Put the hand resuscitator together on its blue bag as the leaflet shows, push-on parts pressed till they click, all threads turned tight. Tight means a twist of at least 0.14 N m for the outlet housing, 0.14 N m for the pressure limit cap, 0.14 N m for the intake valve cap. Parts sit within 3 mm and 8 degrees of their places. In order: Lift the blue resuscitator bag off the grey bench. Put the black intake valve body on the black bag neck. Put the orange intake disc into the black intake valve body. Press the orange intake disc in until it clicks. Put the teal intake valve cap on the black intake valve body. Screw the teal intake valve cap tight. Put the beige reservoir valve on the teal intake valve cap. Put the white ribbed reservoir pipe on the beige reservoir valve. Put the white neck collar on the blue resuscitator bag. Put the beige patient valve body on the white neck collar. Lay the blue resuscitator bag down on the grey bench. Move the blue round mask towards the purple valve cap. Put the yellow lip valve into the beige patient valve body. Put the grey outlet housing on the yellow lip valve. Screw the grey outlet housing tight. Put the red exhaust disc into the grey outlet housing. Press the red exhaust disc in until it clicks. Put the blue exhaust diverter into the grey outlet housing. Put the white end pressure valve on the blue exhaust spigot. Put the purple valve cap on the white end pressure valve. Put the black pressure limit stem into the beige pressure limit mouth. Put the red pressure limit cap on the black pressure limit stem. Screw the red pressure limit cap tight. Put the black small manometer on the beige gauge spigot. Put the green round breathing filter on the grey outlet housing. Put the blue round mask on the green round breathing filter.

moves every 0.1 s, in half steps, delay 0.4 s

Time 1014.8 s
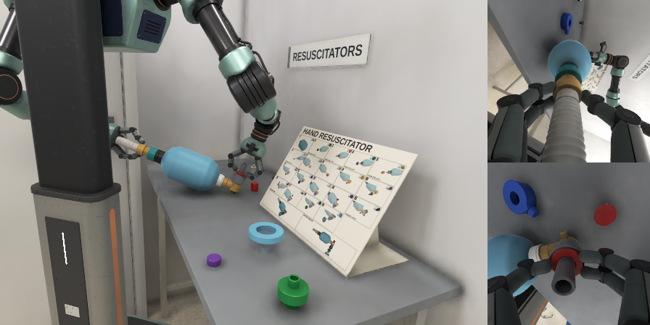C515 R500581514463593503589536471033t500471627i512521626m488522626e504503439 L407561517593532482535407513032t500524644i512475646m488476645e333509459

R504492499
R501492497i500497499m500496499
hold
R497496499
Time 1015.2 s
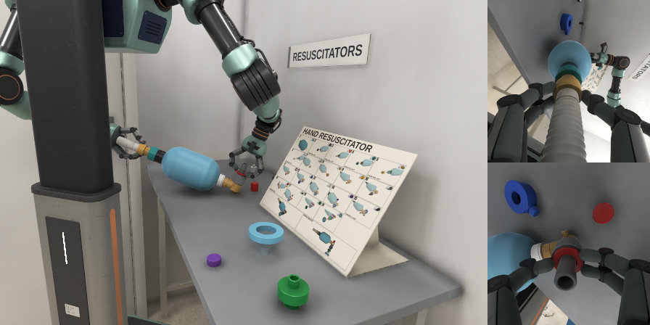C515 R501580513463593502588536470033t500473629i512522630m488523630e506501438 L407561518593533481535407513032t500524645i512475646m488476645e333509459

hold
R500498500
hold
hold
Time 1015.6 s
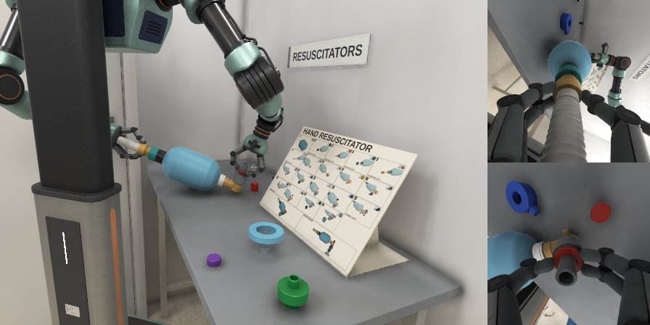C515 R501578513463593502588536470033t500473630i512522631m488523630e508500438 L408561518593533481535407513032t500524645i512475646m488476645e334509459

hold
R502490499
R506478498
R508466499
R510462499
R510464499
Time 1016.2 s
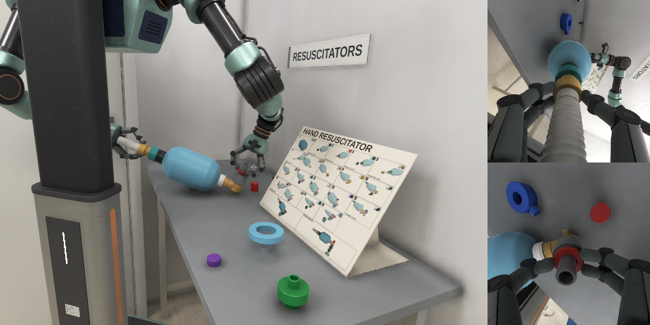C515 R501578513463593502588536470033t500473630i512522631m488523630e508500438 L408561518593533481535407513032t500524645i512475646m488476645e334509459

R509470497
R504482499
R500492500
hold
